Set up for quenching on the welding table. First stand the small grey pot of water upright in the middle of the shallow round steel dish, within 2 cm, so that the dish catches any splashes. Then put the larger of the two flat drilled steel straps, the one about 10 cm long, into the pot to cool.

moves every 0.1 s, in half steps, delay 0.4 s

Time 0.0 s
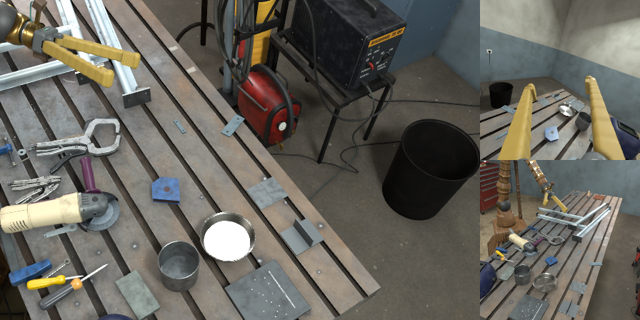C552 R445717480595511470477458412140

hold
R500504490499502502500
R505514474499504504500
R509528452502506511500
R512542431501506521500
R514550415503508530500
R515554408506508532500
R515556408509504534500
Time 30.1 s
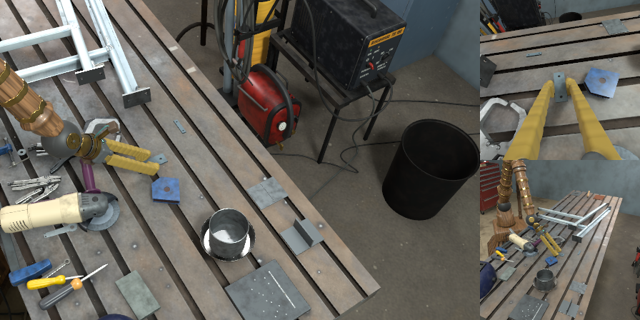C552 R454810482557573537555500416033

R509448492498500499500
R516434482492508497500
R523428473484518495500
R532436464478524496500
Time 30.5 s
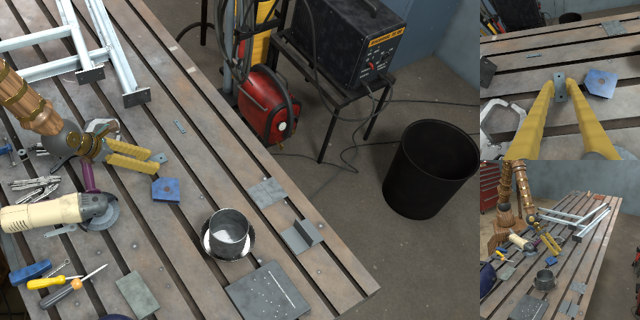C552 R455807482557573537555500416033

R536450462477528500500
R535462461479528501500
R535468464480526503500
R538472461482526507500
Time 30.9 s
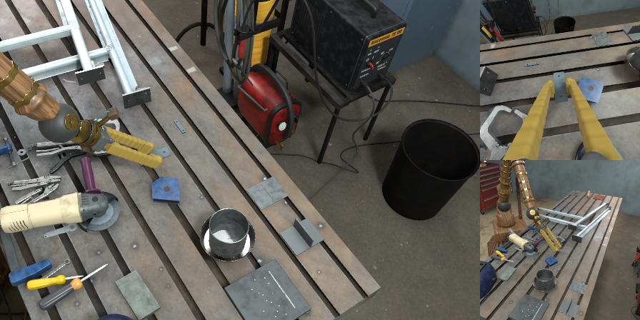C552 R459794477561574527547492412033

R542472454484530511500
R546474450486532512500
R545478451487532513500
R545478451491532516500
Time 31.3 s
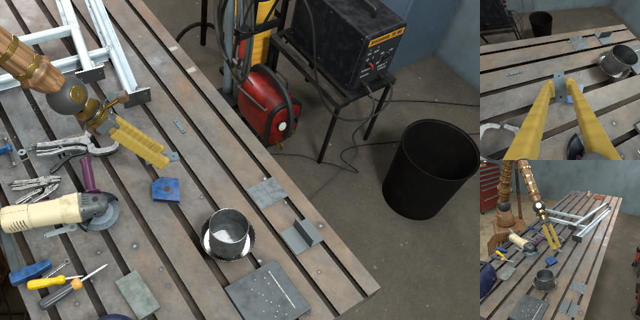C552 R467786468562579500528478406033

R545478451494532518500
R545480451495532519500
R544482453498532519500
R542482454501532518500
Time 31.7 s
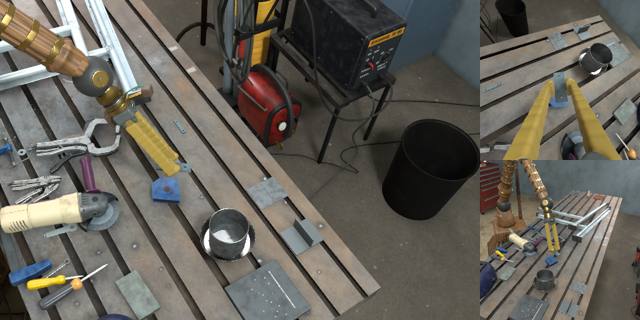C552 R475782459552583483511473404033

R542482454505530519500
R542484454509528522500
R542486454511526521500
R542486454514524521500
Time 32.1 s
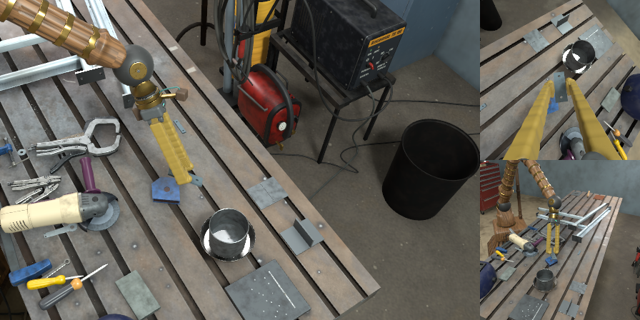C552 R485778448533590471492473404033

R544488456520520520500
R544492456523518520500
R545494454525518519500
R546498452524514518500
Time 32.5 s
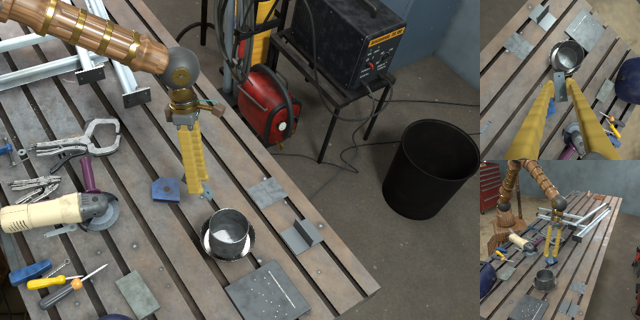C552 R494774438512596474476478406033

R546502452525510514500
R544504456521508509500
R535504464513504503500
R524504475504502501500
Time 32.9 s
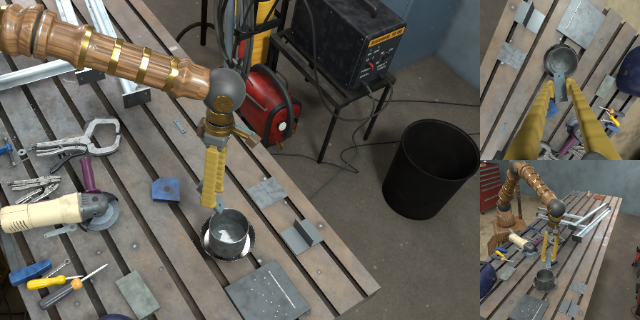C552 R504772428494599491465490407033

hold
hold
hold
hold
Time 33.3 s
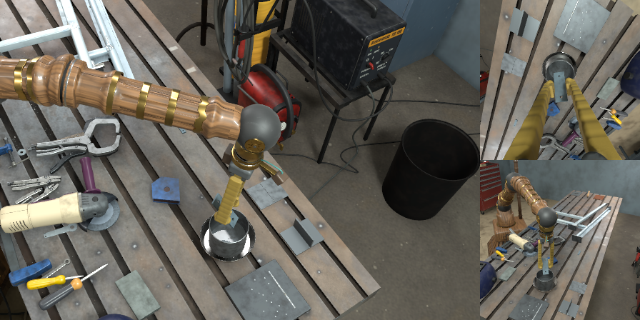C552 R512773419488599505461500408033

R501514498
R504530498
R503548500
R500558500
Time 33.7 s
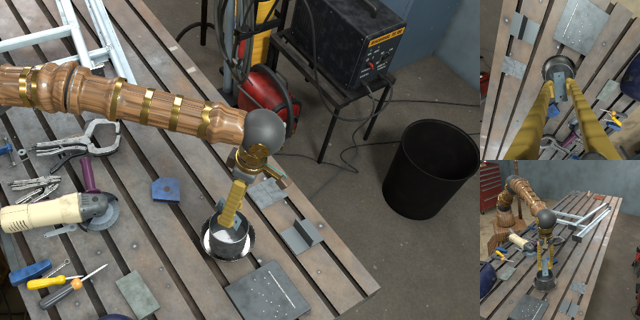C552 R513773419488599505461500408033

R500564500
R500562500
R500548500
R500532500501500498510
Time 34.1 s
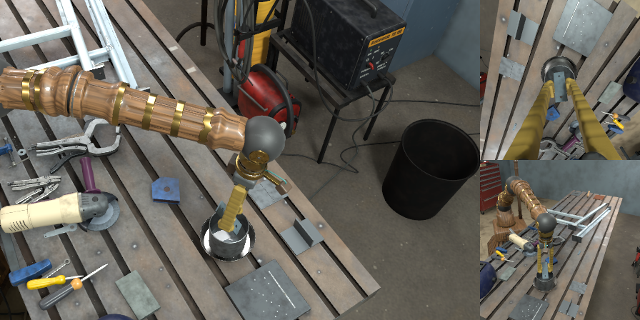C552 R513783418488599505461500408033

R500522500501500498507
R500516500
R500508500
hold
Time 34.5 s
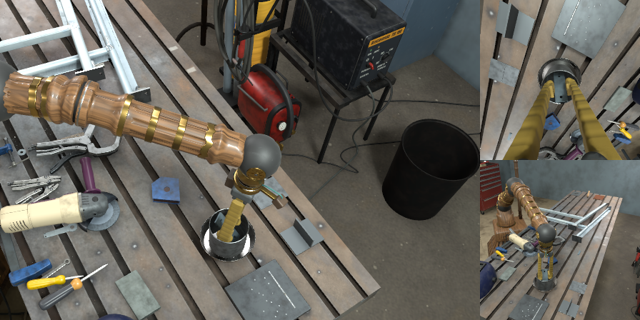C552 R513793418488599505461500408033

hold
hold
hold
hold
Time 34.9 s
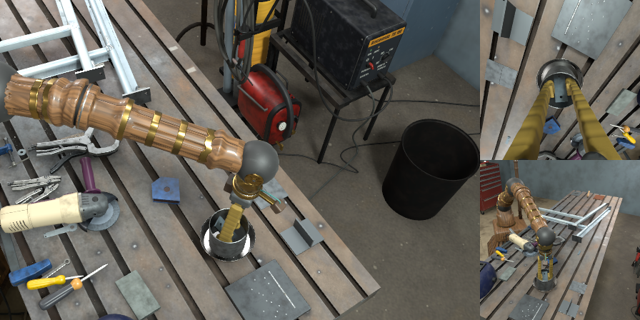C552 R513797418489599505461500408037

R498480499
R498458499
R500428500498500499500
R499414502496500495500
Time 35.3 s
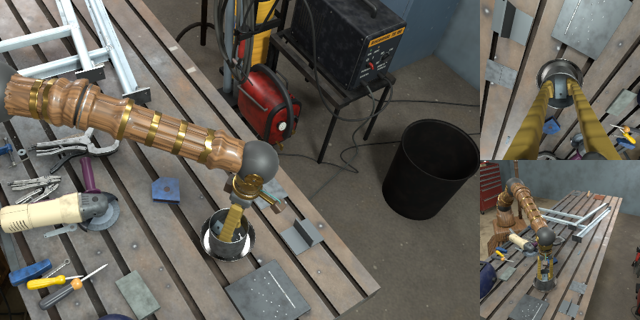C552 R513797418489599505461500408040

R494424501495500486500
R490444500491500478500
R484452501488500473540
R479454501487500470540
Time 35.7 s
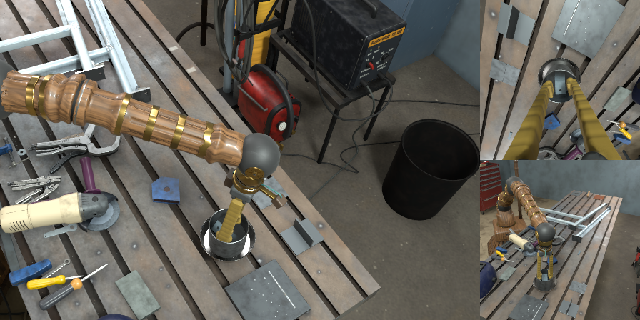C552 R513786418490599504461500408040

R473456502487500470540
R468458503487500467540
R462460504485500466540
R458464503485500466540
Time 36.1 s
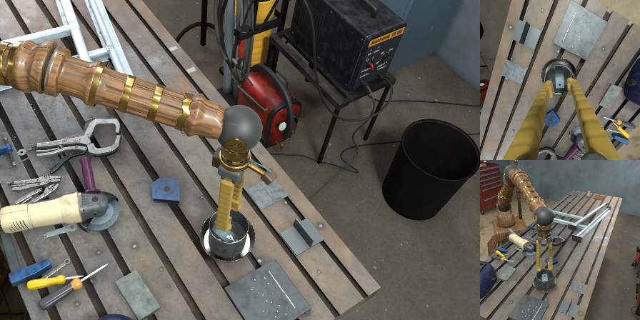C552 R511773418506600497461500408040

R455468503485500466540
R455468503485500466540
R458468506487500470540
R461472505491500478540
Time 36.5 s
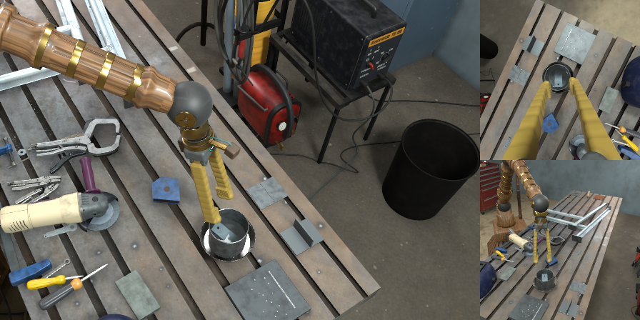C552 R503765419530595487461500408062

R466478505496500489540
R480486503498500496538
hold
hold
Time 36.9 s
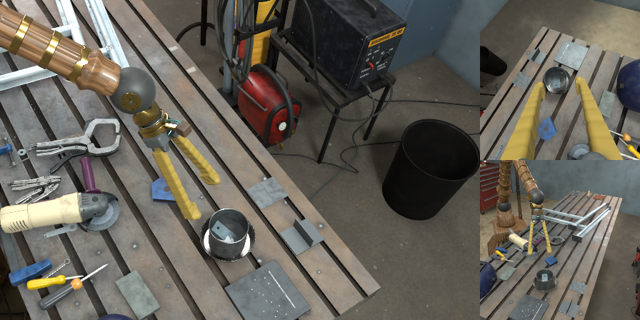C552 R493758420553582478461500408102

hold
hold
hold
hold
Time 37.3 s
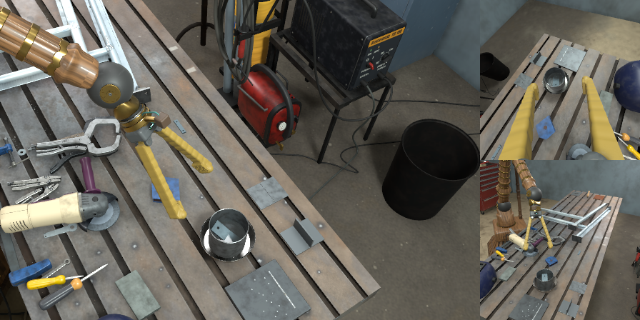C552 R490756421554581477461500408133

hold
hold
hold
hold
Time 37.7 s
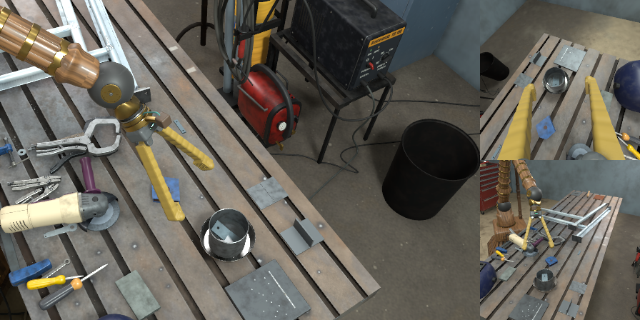C552 R490756421554581477461500408140

hold
hold
hold
hold
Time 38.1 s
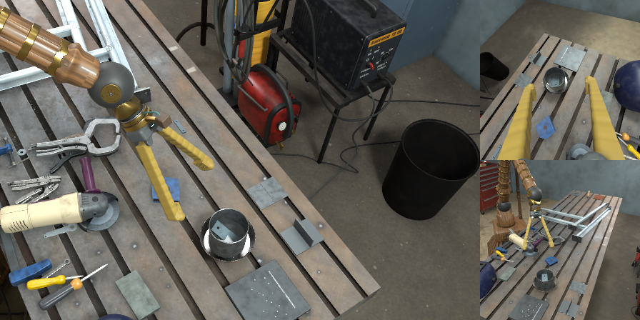C552 R490756421554581477461500408140

hold
hold
hold
hold
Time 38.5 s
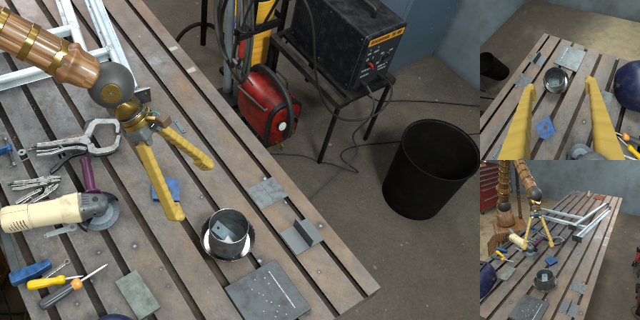C552 R490756421554581477461500408140

hold
hold
hold
hold
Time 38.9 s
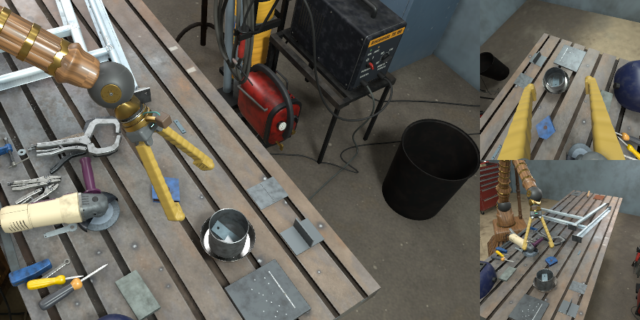C552 R490756421554581477461500408140

done
